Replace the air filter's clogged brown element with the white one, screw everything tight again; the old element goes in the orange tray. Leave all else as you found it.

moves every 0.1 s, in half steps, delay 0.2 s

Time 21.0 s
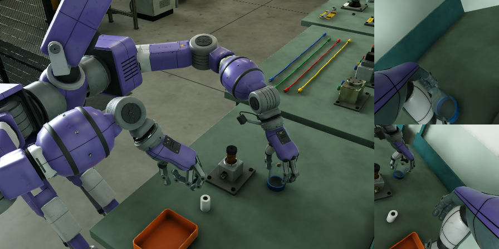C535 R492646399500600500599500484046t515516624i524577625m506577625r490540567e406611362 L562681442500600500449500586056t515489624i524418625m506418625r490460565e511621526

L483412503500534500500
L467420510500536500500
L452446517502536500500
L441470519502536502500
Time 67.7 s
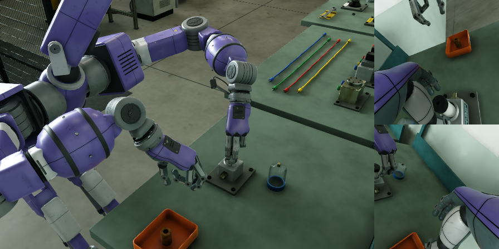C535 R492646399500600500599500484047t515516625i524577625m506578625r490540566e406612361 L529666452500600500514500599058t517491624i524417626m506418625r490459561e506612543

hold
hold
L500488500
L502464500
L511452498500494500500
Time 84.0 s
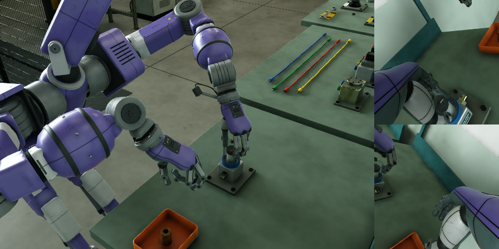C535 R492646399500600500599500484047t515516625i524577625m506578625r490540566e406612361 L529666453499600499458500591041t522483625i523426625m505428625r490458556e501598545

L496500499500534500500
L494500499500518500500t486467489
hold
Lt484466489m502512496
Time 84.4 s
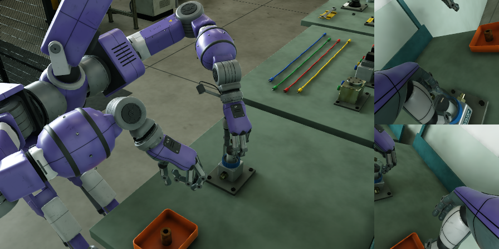C535 R493646399500600500599500484047t515516625i524577625m506578625r490540566e406612361 L530666453500600500473500596041t522483624i523426626m504429625r490456555e502601545

Lt489472493i499515497m501510497
Lt494490499i500506499m501504499
Lt500501500i500499500m500499500
Lt500501500i500499500
Lt500501500i500498500m500498500
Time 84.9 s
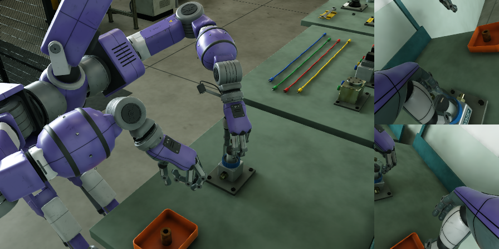C535 R492646399500600500599500484047t515516625i524577625m506578625r490540566e406612362 L529666453500600499474501597042t522484625i523425626m504429625r490456555e502601546

R500500500 L498500500t500502500i500498500m500499500
Lt499504500i500495500m500495500r500501501
Lt496508500i500490500m502488500r500502505
Lt495511500i500487500m502484500r500503506
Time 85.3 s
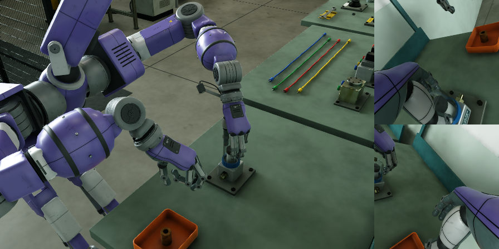C535 R492646399500600500599500484047t515516625i524577625m506578625r490540566e406612361 L529666452500600500477500597047t522486625i523423626m504425625r490456555e502601545

Lt495508500i500491500m502489500r500503507
Lr500501505
Lr500500504
L500498500t499500500
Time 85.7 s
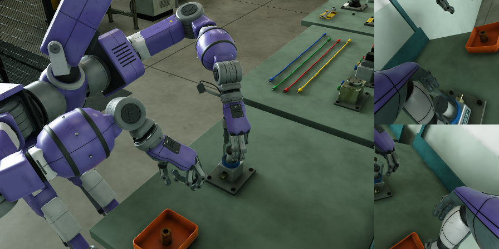C535 R492646399500600500599500484047t515516625i524577625m506578625r490540566e406612361 L529666453500600500477500597071t517497625i523410626m506410625r490460563e502601545

L500476500
L500448500r500500501
L500422502
L500410508
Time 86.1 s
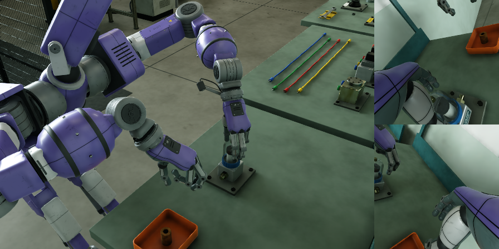C535 R492646399500600500599500484047t515516625i524577625m506578625r490540566e406612362 L529663453500600500477500597072t516497625i523410626m506410625r490460565e502601545

L506420534500492500500
L512434562500484500500
L516456587500478500500
L518474597502474502500
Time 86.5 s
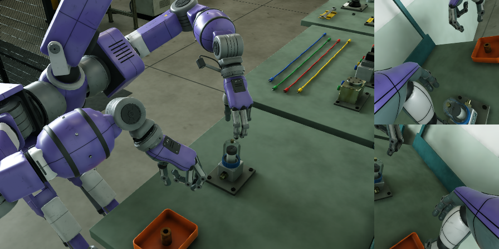C535 R492647399500600500599500484046t515516625i524577625m506578625r490540566e406612361 L530645457501600500473501596072t516497625i523410626m506410625r490460566e498596549

L516482595502474502500
L516484587502476500500
L512488572502480500500
L511492557502484500500
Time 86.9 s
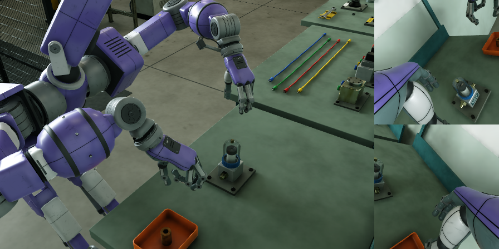C535 R492646399500600500599500484047t515516625i524577625m506578625r490540566e406612361 L533639477500600499456500590072t516497625i523410626m506410625r490460566e491601563

L506496532500490500500
hold
hold
hold
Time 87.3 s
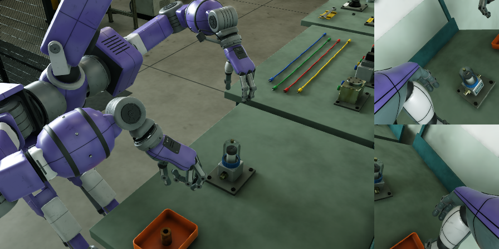C535 R492646399500600500599500484047t515516625i524577625m506578625r490540566e406612361 L535638487500600499447501585072t516497625i523410626m506410625r490460566e487606570

hold
hold
hold
hold
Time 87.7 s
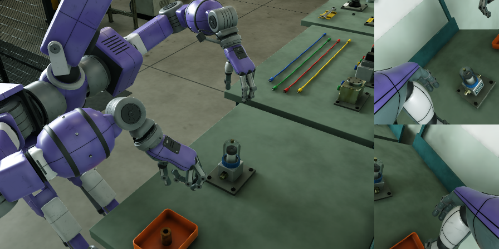C535 R492646399500600500599500484047t515516625i524577625m506578625r490540566e406612361 L535638487500600500447500585072t516497625i523410626m506410625r490460566e487606571

hold
hold
hold
hold
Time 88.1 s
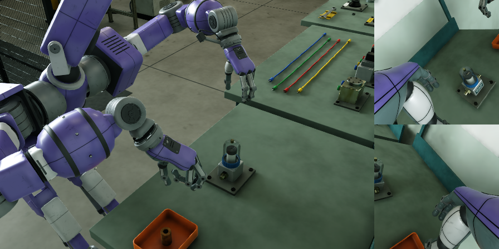C535 R492646399500600500599500484047t515516625i524577625m506578625r490540566e406612362 L535638487500600500447500585072t516497625i523410626m506410625r490460566e487606570

done
